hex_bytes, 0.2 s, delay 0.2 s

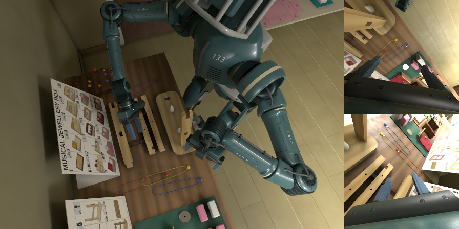R -167 961 381, 25 69 -68, -33 -60 -73, 54. L 94 854 243, -9 99 -11, 80 0 -60, 110. Base. Camera 1097, -1 90 44, 100 2 0

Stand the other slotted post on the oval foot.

7018468707E9801B02819800800800800800800000800800800
